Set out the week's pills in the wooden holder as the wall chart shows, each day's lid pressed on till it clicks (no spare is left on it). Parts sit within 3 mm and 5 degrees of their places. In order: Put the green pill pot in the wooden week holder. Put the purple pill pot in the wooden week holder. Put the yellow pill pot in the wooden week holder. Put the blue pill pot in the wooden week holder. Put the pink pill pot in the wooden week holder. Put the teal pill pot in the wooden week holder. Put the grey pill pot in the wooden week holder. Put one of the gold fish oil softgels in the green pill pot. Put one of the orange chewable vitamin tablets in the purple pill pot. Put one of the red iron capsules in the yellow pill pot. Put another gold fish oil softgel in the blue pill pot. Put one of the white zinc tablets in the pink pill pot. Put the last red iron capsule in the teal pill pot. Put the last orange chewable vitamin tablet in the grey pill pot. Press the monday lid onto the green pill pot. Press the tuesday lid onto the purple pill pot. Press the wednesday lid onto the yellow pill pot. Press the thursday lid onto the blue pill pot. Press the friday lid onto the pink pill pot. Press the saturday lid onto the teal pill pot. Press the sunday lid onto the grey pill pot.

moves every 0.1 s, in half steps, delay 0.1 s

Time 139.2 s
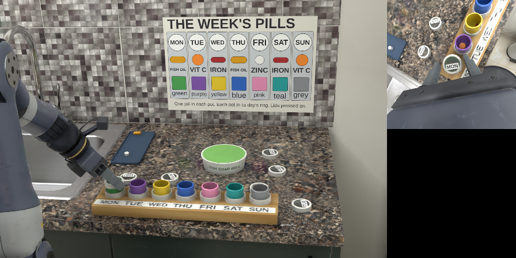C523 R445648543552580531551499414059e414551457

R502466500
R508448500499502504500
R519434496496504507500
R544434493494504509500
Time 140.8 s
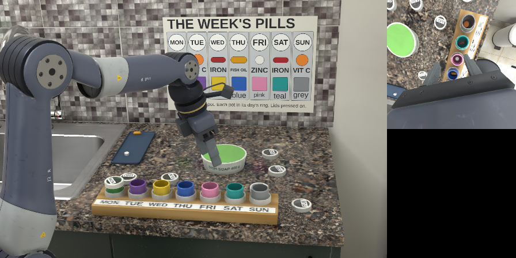C523 R505633536525596510537500407059e433555472

R599530489493508515500
R599534489495506515500
R595534488497506514500
R595536488495508513500
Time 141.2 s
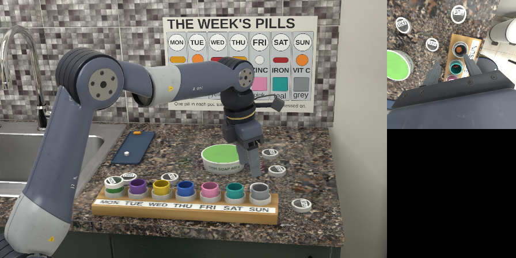C523 R527640534513599504532500405059e453565482

R592538490495508513500
R580536491498504510500
R563530491498504508500
R544524495
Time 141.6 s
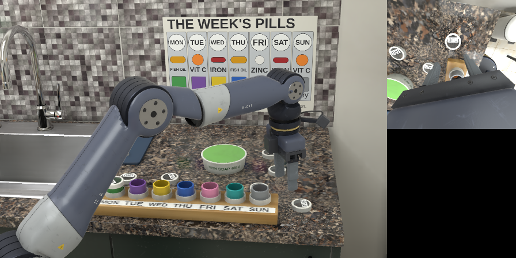C523 R546648532503600501527500404059e472582488

R529518496500502502500
R513508497
hold
R498498500500500500500
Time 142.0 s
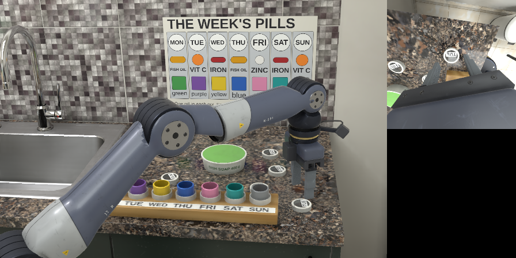C523 R554652531500600500525500403059e480592490

hold
hold
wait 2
R498496500
R496496499
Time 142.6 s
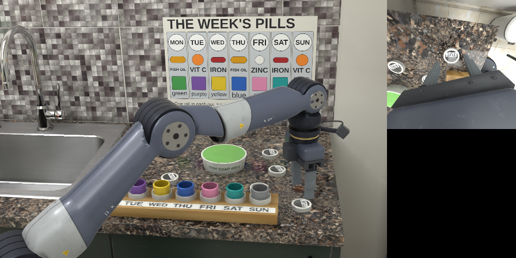C523 R554652531500600500525500403059e480592490

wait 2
R498498500
hold
R498504500
R498516500
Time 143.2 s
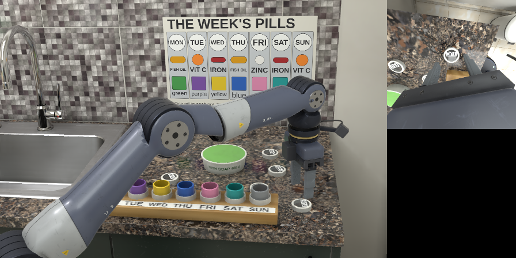C523 R553652531500600500525500403059e480591490

R500526500
R500534500
R500532500
R498524500
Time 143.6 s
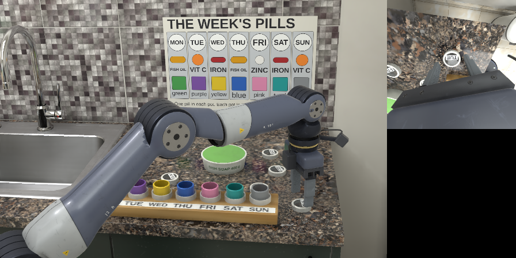C523 R554658531500600500525500403059e480592490

R498518498
R498512498
R498506500
R498502500
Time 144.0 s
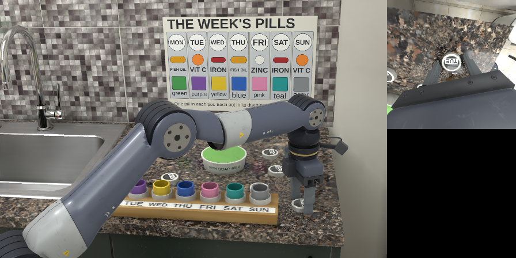C523 R554662531500600500525500403059e481593490

hold
hold
hold
R498498500500500500482
hold
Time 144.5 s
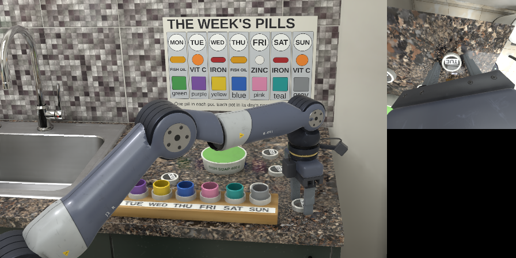C523 R554662531500600500525500403059e481593490

hold
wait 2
R498498498500500500495
R498490498
R498476500
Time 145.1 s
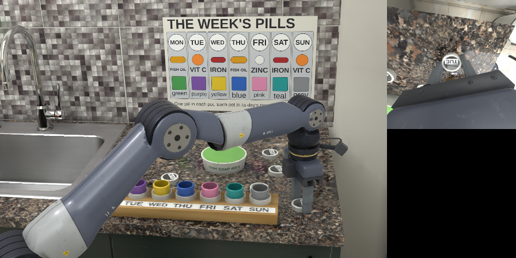C523 R553662531500600500525500403045e481593490

R492458500
R484442500
R467432503
R444430504
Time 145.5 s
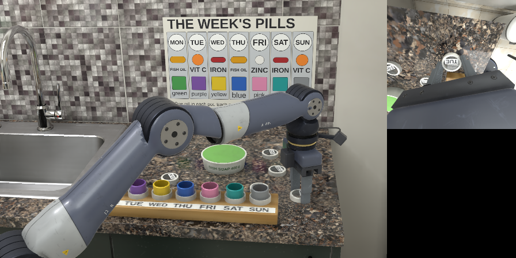C523 R552654531500600500525500403045e479590490

R425432506
R413444505
R406456508500498500500
R404464508
